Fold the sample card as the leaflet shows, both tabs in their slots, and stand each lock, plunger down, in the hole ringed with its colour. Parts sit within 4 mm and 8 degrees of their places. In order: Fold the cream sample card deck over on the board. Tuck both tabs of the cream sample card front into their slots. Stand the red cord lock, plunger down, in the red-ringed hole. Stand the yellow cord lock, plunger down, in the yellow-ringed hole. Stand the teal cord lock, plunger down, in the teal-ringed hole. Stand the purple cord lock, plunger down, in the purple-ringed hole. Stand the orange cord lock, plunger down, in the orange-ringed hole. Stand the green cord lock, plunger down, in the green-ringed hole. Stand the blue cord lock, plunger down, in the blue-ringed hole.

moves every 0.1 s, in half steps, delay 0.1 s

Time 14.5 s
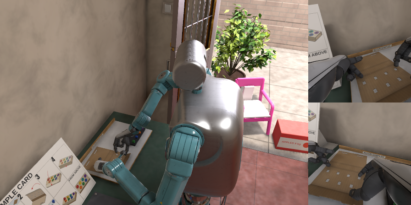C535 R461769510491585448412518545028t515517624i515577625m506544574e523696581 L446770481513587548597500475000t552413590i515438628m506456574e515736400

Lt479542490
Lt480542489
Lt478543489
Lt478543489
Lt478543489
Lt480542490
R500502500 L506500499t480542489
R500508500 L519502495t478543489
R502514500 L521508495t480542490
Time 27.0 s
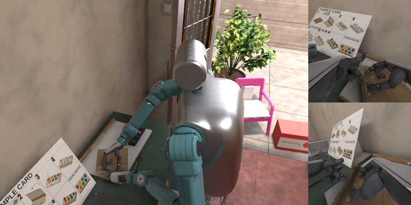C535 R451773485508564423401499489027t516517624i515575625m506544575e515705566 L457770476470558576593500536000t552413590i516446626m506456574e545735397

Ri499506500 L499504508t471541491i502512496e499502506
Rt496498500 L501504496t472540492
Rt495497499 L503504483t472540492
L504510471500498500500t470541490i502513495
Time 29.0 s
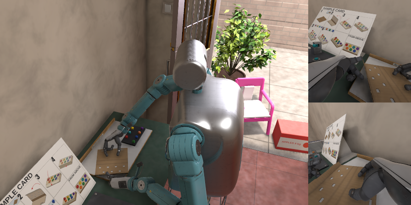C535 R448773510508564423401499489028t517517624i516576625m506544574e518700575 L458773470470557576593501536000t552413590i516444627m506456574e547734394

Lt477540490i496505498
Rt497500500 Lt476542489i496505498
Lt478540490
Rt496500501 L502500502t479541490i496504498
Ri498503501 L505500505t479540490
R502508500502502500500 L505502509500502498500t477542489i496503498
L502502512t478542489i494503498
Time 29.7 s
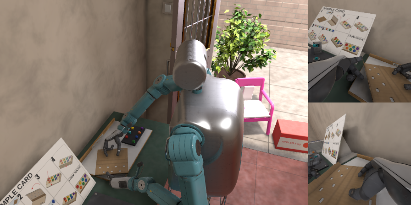C535 R448773510508564423401500489028t517517625i516576625m506544574e518700575 L459773471470557576593501536000t552413590i516443627m506456574e548734394

Rt496499500 L498498512t479540490
Rt496499499 L498492510t479540490
Rt495499499i498504499 L497482509t477542489
L498474510t477540490i496504498
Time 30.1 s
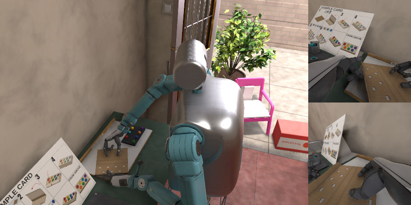C535 R448773510508564423401500489027t516517625i515576626m506544574e518700575 L459773473471558576593500536000t552413590i516443627m506456574e547735395

L498466514t476540491i497505498
Ri499504500 L499460518500502500500t474542490i498506498e485504494
L495456523t474540491i499508498e480504499
L495452531500502500500t474540491i499509497e475506506
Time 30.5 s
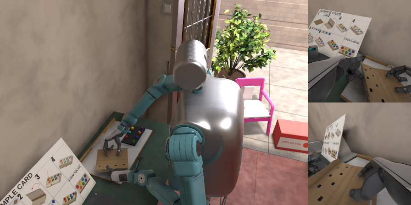C535 R448773510508564423401500490028t516517624i515577625m506544574e518700575 L459766475471558576594500535000t552413590i516443627m506456574e545735395

L494450541502504500500t472541490i500510497e461508508
Rt495499500 L495454549t471542490i501512496e452510514
R502510500 L495460557500504500500t471541491i501513496e443508521
Ri500503501 L494466566500504500500t473540492e434506528
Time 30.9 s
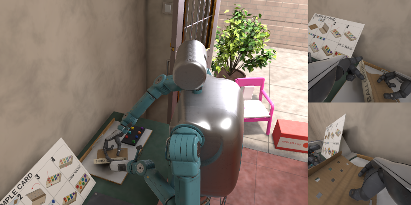C535 R448773510508564423401500490028t516517624i515577625m506544574e518700575 L458756483472557577594500534000t552413591i516446626m506456574e538736396

L492478568500506500500t473539492i502512496e428504531
L492490566498506498500t471541490i502513495e434502534
Rt494499500 L494498554495504497500t472540492i502514495e455500535
L498502537t471540491i502513495e478500528
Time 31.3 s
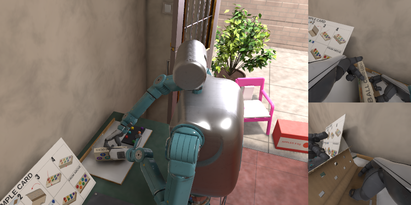C535 R448773510508564423401500490029t516517624i515578626m506544574e518700575 L456750496475558578595501531000t552413590i517449625m506456574e524737403

Ri499502500 L501506504t471539492i502513495
L502510463502498502500t470541491i502512495
Rt494499499 L506520436504496501500t471540492i502512495e538498444
L508532424502496500500t471539491
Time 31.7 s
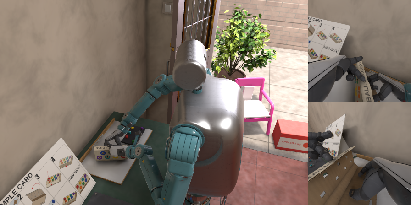C535 R448773510508564423401500490029t516517625i515578626m506544574e518700575 L456750497475558577595500531000t553414591i518453624m506456574e523737403

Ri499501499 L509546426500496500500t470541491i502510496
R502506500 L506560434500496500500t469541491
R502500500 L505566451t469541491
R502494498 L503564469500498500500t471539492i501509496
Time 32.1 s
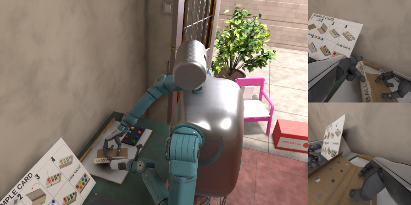C535 R448773510508564424401500490029t515517624i515578625m506544574e518699575 L458758482472557577594500533000t553414591i518454624m506456574e531735390

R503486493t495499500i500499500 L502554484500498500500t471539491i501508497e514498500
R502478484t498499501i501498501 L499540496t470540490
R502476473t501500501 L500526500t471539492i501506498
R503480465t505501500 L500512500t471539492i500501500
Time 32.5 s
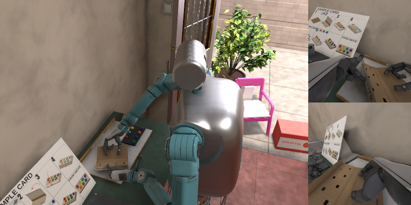C535 R449770509508564424401500490030t510516624i514578625m506544574e518697577 L458770478472557577594500534000t553414591i518453624m506456574e535735389

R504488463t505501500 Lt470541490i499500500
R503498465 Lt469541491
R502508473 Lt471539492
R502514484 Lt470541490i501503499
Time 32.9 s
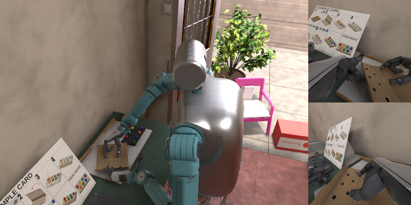C535 R450768501508565424401500490029t515517624i515577626m506544574e517697576 L458771478472557577594500534000t552414591i516447626m506456574e535735390

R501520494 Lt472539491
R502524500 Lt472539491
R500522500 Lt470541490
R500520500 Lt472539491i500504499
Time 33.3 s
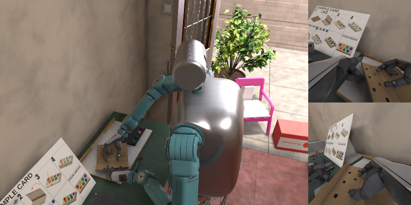C535 R450772499508564424401500490029t515517624i515577626m506544574e517700573 L458771478472557577594500535000t552414591i516446626m506456574e535735390

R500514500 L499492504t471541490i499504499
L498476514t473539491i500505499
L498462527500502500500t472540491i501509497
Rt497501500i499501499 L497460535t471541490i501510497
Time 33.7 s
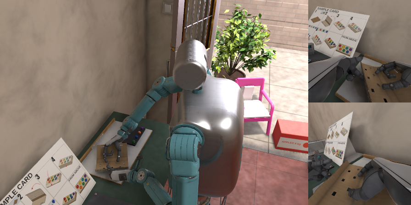C535 R450773499508564424401499490029t518516624i516576626m506544574e517702572 L458769479472557577594500535000t552413591i516445627m506456574e534735390

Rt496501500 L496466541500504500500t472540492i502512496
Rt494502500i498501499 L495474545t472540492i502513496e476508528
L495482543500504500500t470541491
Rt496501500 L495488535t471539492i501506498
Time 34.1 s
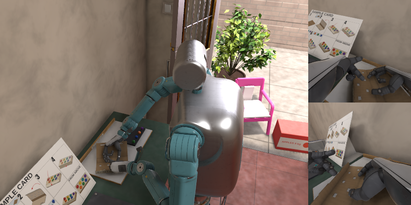C535 R450773499508564424401500489029t517516624i516577625m506544574e517702572 L457762486473558577594500533000t552413591i517450625m506456574e531736395

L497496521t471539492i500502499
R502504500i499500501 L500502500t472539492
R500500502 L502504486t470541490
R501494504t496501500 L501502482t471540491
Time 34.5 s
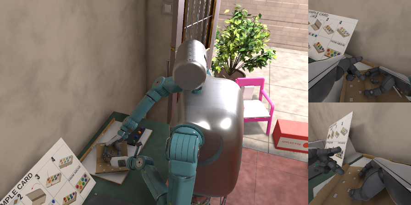C535 R450773499508564424401500489029t516517625i515577625m506544574e517702572 L457761491474558577595500532000t552414591i516448626m506456574e529737398

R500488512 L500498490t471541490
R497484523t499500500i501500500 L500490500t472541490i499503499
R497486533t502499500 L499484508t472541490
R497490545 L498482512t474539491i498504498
